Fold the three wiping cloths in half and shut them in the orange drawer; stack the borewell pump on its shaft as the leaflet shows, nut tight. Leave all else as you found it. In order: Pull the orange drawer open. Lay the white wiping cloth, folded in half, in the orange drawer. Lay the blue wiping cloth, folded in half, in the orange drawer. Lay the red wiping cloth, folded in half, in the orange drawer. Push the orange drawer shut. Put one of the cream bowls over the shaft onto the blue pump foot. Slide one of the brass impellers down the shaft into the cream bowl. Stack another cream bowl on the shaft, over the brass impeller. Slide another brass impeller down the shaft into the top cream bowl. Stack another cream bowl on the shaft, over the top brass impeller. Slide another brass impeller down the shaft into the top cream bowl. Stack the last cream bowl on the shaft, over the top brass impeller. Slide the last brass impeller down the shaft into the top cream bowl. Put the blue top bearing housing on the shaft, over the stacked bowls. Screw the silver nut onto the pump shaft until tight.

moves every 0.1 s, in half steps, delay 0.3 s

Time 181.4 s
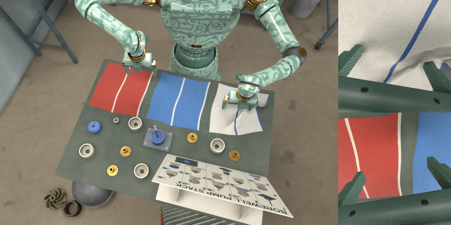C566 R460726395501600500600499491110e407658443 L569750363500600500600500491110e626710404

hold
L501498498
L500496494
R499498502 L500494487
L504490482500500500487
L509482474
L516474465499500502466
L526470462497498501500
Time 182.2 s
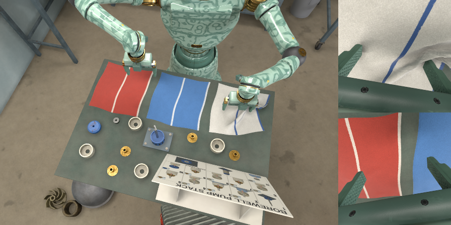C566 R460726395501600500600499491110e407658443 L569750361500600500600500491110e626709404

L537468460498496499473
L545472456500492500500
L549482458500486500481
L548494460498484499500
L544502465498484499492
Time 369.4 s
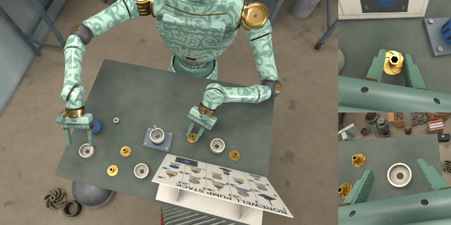C566 R399729315496570428400500506078e398692426 L515748327461570440416500555031e604730378

hold
hold
L502498501500500500490
hold
hold
L499498502
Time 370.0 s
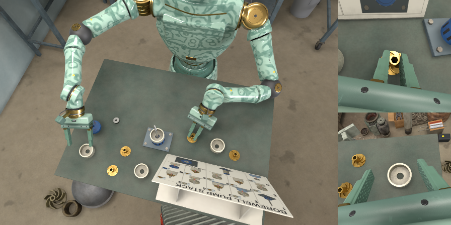C566 R399729315496570428400500506078e398692426 L515748327460569440416499555018e604730378

L499498502498500499492
hold
hold
hold
hold
hold
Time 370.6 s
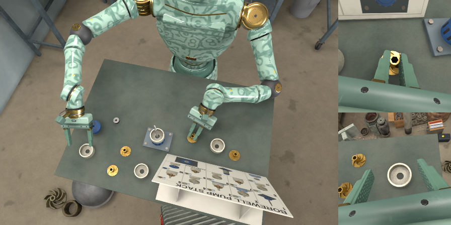C566 R399729315496570428400500506078e398692426 L515748327460569439416500555016e604730378

L499492502
L499484502
L502472501
L500464500e493490489
Re498492499 L495452502e484486484
L488444504501496498500
L479438505500492500500
L470434506500488500500
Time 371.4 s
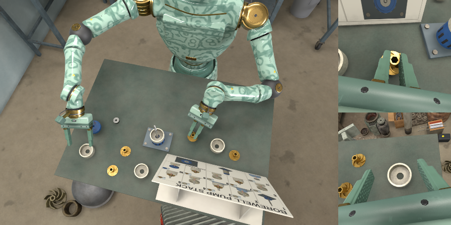C566 R399729315496570428400500506078e398692426 L515742327460569439416500555016e604729377

L459434507500486500500
L452430511500484500500
L449430512500482500500
L448432509500482500500
L448438509500486500500e419452488
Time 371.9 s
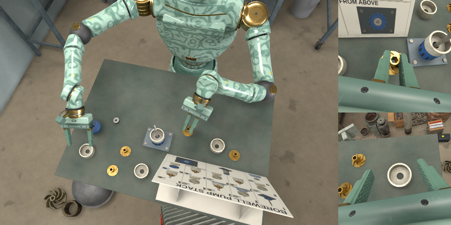C566 R399729315496570428400500506078e398691426 L508726328465569437412500548016e592721369

L445442510500490500500e425456497
L446450509498492499500
L447460507
L451468506
L458474506499500502500
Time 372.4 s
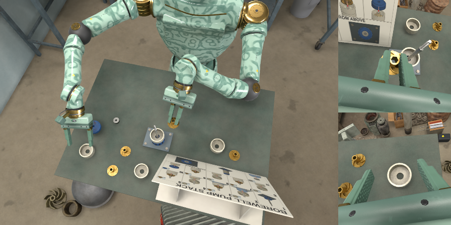C566 R399729315496570428400500506078e398691426 L494708330475570433406500535016e570707365

L469480504
L480486502
hold
L499498502
L501498503
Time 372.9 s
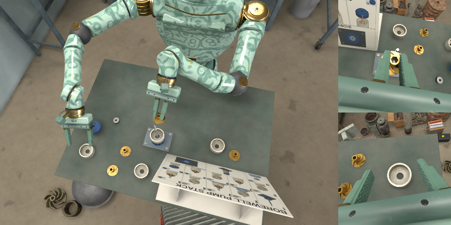C566 R399729315496570428400500506078e398691426 L481700332477570432405500532016e557699366

hold
L500498500
L498500495
L496500488
L493502478
L490502473
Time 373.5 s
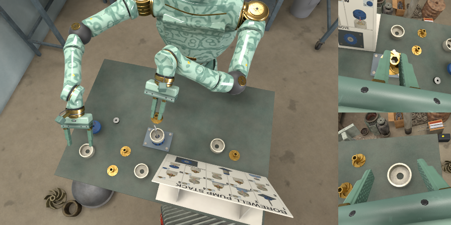C566 R399729315496570428400500506078e398691426 L480700331476569432406500533016e556698367

L492500476
L495500483
L498502493
L501504498
L500506500
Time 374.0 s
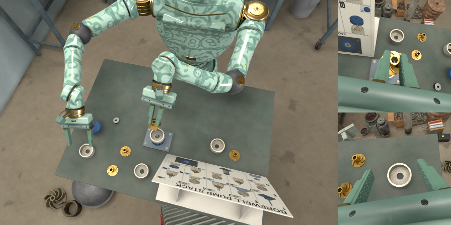C566 R399729315496570428400500506078e398691426 L478701325477570432405500533016e554697367

L502508501
L501510503
L501514503
L499514502
L500514500
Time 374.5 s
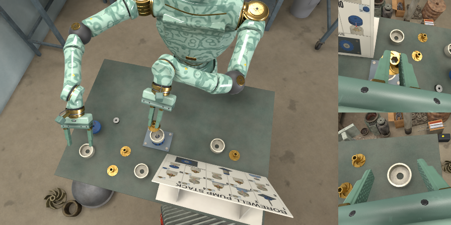C566 R399729315496570428400500506078e398691426 L478703324477569432406500533016e554698367

L502514501
L501514503
L499512502
L499510502
L502508501
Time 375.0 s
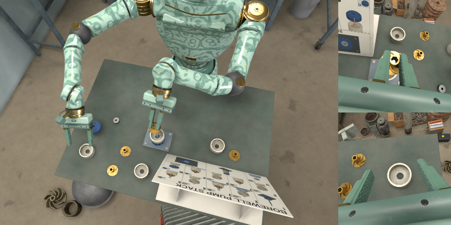C566 R399729315496570428400500506078e398691426 L478707324477569432406500533016e555701367

L502504501
hold
hold
hold
L501500503
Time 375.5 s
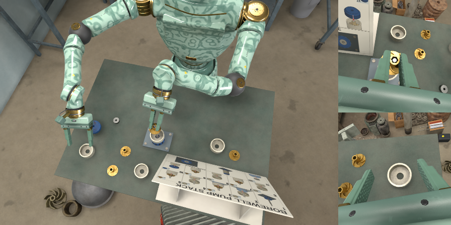C566 R399729315496570428400500506078e398691426 L477710324477569432406500533016e556702367

hold
L501502503
L501502503
L501502503
L501502503
L501504503
L502504501
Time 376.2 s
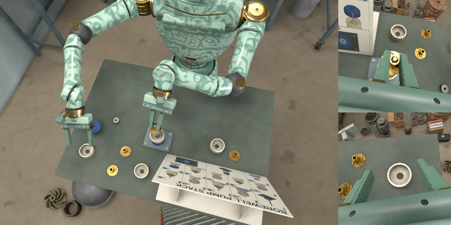C566 R399729315496570428400500506078e398691426 L478711325477569432406500533016e556703367

L500504500
L499504502
L501502503
L501502503
L500502500
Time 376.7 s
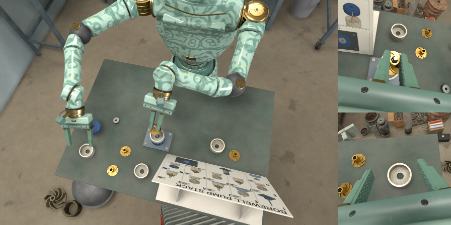C566 R399729315496570428400500506078e398691426 L478712325477569432406500533016e556703367

L500502500
hold
hold
hold
L501500503
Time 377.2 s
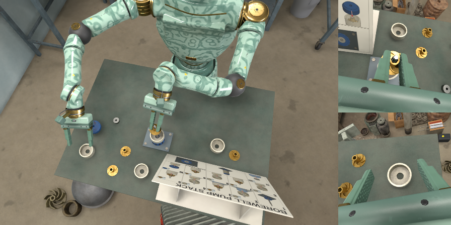C566 R399729315496570428400500506078e398691426 L478713325477569432406500533016e557704368

L501504503
L502510501
L500512500
L499516502
L501518503
L502520501
L500520500
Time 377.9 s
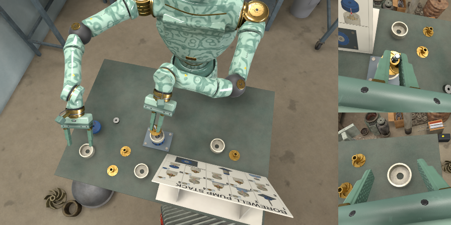C566 R399729315496570428400500506078e398691426 L478715325477569432406500533016e557705368

L499520502
L501520503
L502520501
L502520501
L500520500
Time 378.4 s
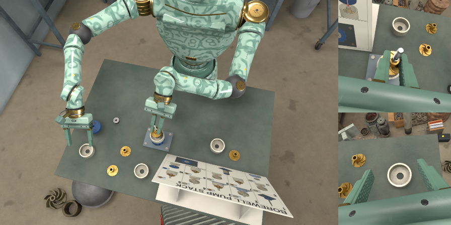C566 R399729315496570428400500506078e398691426 L478721325477569432405500533016e558708368

L499520502
L502520501
L502520501
L499518502
L499514502
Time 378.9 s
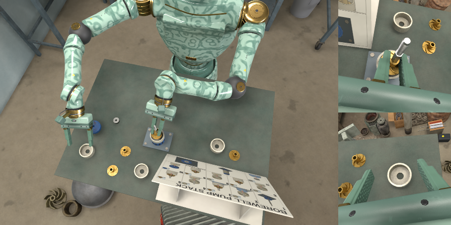C566 R399729315496570428400500506078e398691426 L478727325477569432406500533016e559711369

L500510500
L502506501
hold
hold
hold
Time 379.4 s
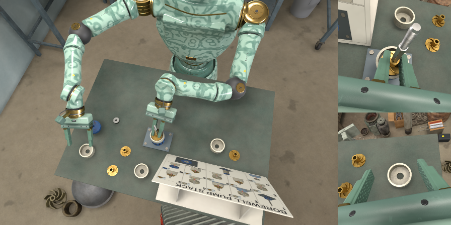C566 R399729315496570428400500506078e398691426 L478732325476569432406500533016e560714369

L499500502
hold
L500502500
L502502501
L502504501
L500506500
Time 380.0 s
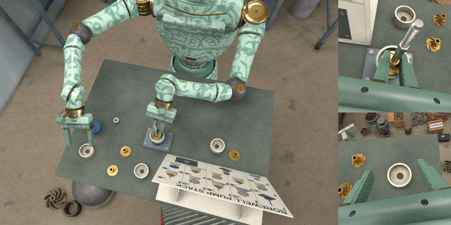C566 R399729315496570428400500506078e398691426 L478732325477569432405500533016e560714369

L500506500
L500504500
L500504500
L502504501
L502506501
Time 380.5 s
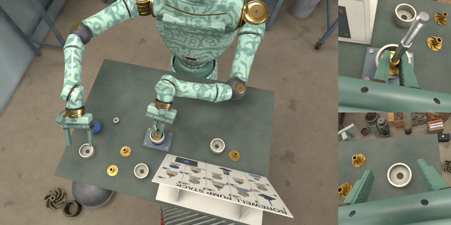C566 R399729315496570428400500506078e398691426 L478734325477569432406500533016e560715370

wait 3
L500504500
L500502500
L500500500500500500510
hold
L502498501501500498503
L501498503
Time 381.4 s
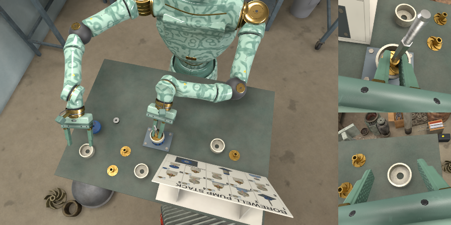C566 R399729315496570428400500506078e398691426 L478734325476569432406500533016e560715370

hold
L499496502
L499492502
L501486503
L502480505
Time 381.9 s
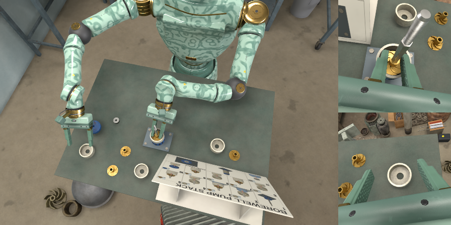C566 R399729315496570428400500506078e398691426 L478734325477569432406500533022e560715370

L504478512
L506476519500500500504
L510474527
L513474534
R500500500 L522478533
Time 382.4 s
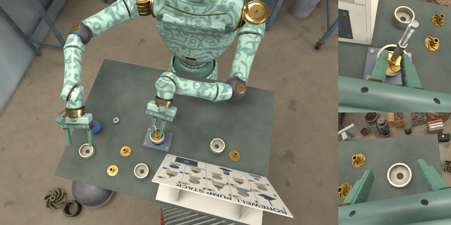C566 R399729315496570428400500506078e398691426 L478730327477569432406500533023e560714369

R500502500 L532484528500498500504
R500506500 L545490516502494501500
R500508500 L559494506502494501500e537518498
R500510500 L573500492500492500500
R502512501 L584504483501490498500
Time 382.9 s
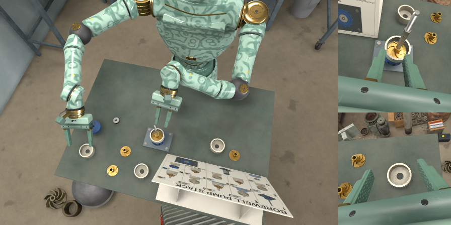C566 R399730314496570428400500506078e398691426 L484724334477569432405500532030e563714369

R499514502 L588506480501490498500
R499514502 L588506480500490500504
R500514500 L588506480500490500500
R502514501 L588506480501490498500
R500514500 L588508480501490498500
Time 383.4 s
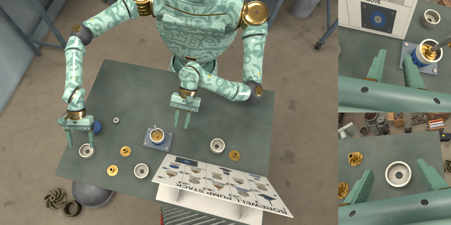C566 R398734314496570428400500505078e399693426 L505725331482569430403499525030e578719368

R500512500 L586508479500490500500e569508516
R500514500 L583510474500490500500e567508520
R501516498 L581514469500490500500e564504523
R499516496 L578518466500490500500
R499516496 L577522461500490500500
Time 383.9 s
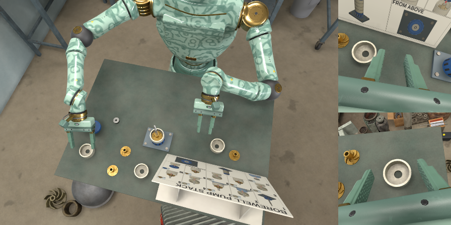C566 R398738314496570428400500505078e399695425 L529727325488569429401499516034e598720370

R499518496 L576522459500490500500
R499518496 L571524461500492500500
R499518496 L562526462500492500500
R501518496 L552528465498494499500
R501516498 L537526473498496499500
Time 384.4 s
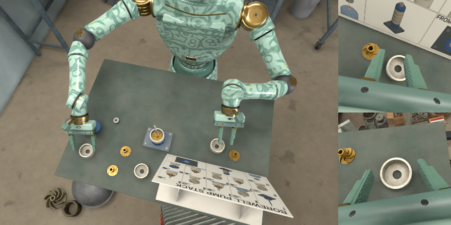C566 R398743313496570428400500505078e400697424 L550733314495569428400499507034e615721377

R500514500 L522522480500496500500
R500510500 L511518487
R500506500 L502512494
L501506498
hold
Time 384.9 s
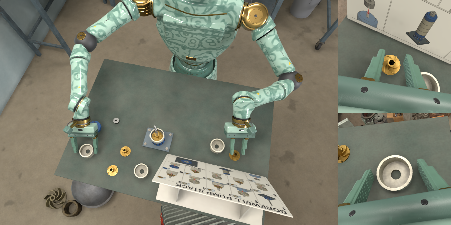C566 R398748312496570428400500505078e402700423 L561740306498570428400500502034e622721381

L499498502
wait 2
L499502502
R500500500500500500495 L499506502
R502500501 L501512503
R501498503500500500497 L501518503
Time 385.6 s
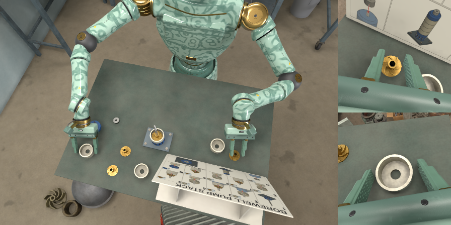C566 R398748312496570428400500505078e402700423 L561742306498569428400500502034e622721382

L499520502
L499520502
R502500501 L499514502
L501508503
hold
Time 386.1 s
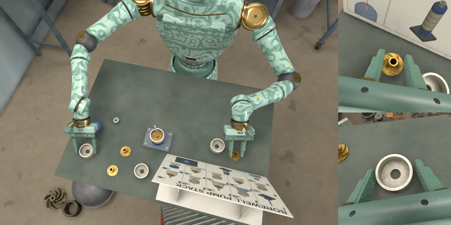C566 R398748312496570428400500505070e402700423 L561746306498570428400500502034e622723383

hold
hold
R500498500500500500488 L500500500500500500496
hold
hold
hold
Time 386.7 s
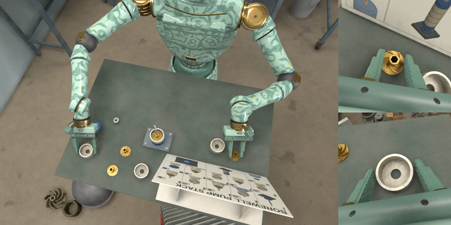C566 R398749312496570428400500505069e402700423 L561748306498569428400500502034e622724383

R499498502500500500490 L501498503500500500487
R499498502500500500490
R499498502500500500490
hold
L500498500500500500490
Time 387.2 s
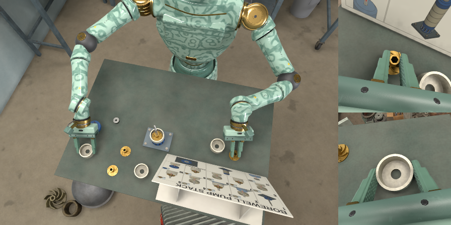C566 R398749312496570429400500505059e402700422 L561748306498570428400500502017e622724383

hold
hold
hold
L499498502500500500492
hold
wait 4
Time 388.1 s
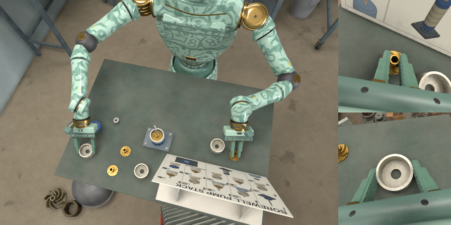C566 R398749312496570429400500505059e402700422 L561748306498570428400500502016e622724383

R502492501
R502484501
R499472502
R501464503
R508456503
R515448505500498500500
R530446511500494500500
R542446513500492500500
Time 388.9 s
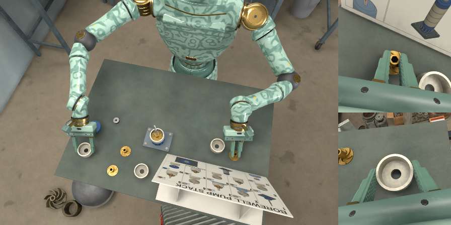C566 R399743312496570429400500505059e401698423 L561748306498570428400500502016e622724383

R558448516500492500500
R568450518500490500500
R572448519500488500500
R574448520500488500500
R576448520500488500500
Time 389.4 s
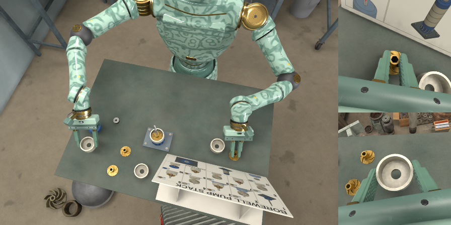C566 R408729314500570428400500501059e399691425 L561748306498570428400500502016e622724383

R574450520500488500500
R574450520500486500500
R574450520500488500500
R574454518500490500500e510472489
R575460516500490500500e517468481
